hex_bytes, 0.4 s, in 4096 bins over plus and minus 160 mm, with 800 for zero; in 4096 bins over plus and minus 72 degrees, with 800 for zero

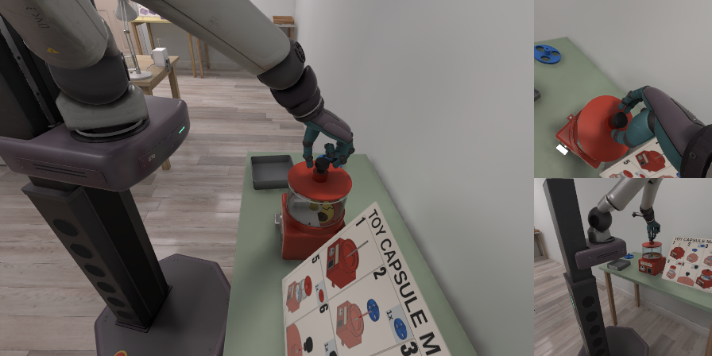R 131 313 465, 0 100 0, 98 0 20, 41, tips 15 19 125, 24 75 125, 6 75 125, -10 40 66, -21 39 59. Base. Camera 1293, 2 61 79, 100 -3 0

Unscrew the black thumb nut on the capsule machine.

803804805808802CCB91F800800800800800800800800800800800800800800800800800800
